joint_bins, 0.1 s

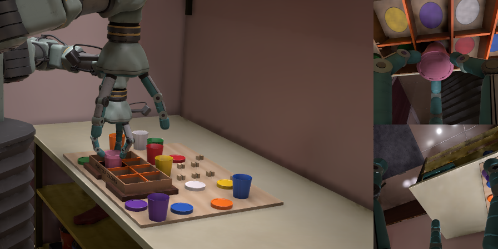R joints 112 4 -87 84 -109 119 131, 449 57 311, 0 0 -100, 0 100 0, 142, tips 0 -82 147, 71 41 147, -71 41 147. L joints 101 120 -104 134 -133 110 -34, 164 510 86, 0 0 -100, 98 -22 0, 49, tips 0 31 145, 29 -16 146, -29 -16 146. Torso joints 360. Base. Camera 1019 -914 598, -40 88 -25, 91 42 6

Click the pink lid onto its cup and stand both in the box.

128 128 128 128 128 128 128 255 128 128 128 128 128 128 128 128 128 128 128 127 128 128 126 129 61 128 128 128 128 128 128 128 128 128 128 128 128 128
